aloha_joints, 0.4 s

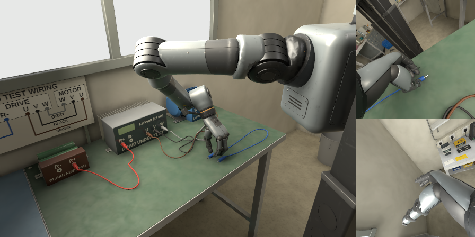R joints 6 86 51 122 -100 92 -56, 450 -306 566, 76 52 -39, 42 -85 -32, 96, tips 17 -13 122, 29 106 123, 6 107 125, -18 107 121. L joints 39 92 -80 113 -71 70 55, 261 294 27, -2 9 -100, 82 57 3, 12, tips 18 -35 122, 25 -64 124, 6 -64 123, -13 -40 64. Torso joints 675. Base. Camera -474 517 566, 88 -11 -46, -14 -99 -3
[0.684, 1.598, -1.402, 1.975, -1.235, 1.214, 0.959, 0.13, 0.018, -0.035, 0.122, 0.025, -0.064, 0.124, 0.006, -0.064, 0.123, -0.013, -0.040, 0.064, 0.101, 1.505, 0.891, 2.122, -1.738, 1.603, -0.979, 1.00, 0.017, -0.013, 0.122, 0.029, 0.106, 0.123, 0.006, 0.107, 0.125, -0.018, 0.107, 0.121, 0.675, 0.000, 0.000, 0.000]

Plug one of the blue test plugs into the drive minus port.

[0.666, 1.553, -1.413, 1.926, -1.252, 1.195, 0.945, 0.12, 0.017, -0.036, 0.122, 0.025, -0.061, 0.123, 0.006, -0.062, 0.123, -0.013, -0.041, 0.065, 0.103, 1.513, 0.883, 2.120, -1.737, 1.597, -0.974, 1.00, 0.017, -0.013, 0.122, 0.029, 0.106, 0.124, 0.006, 0.107, 0.125, -0.018, 0.107, 0.121, 0.675, 0.000, 0.000, 0.000]
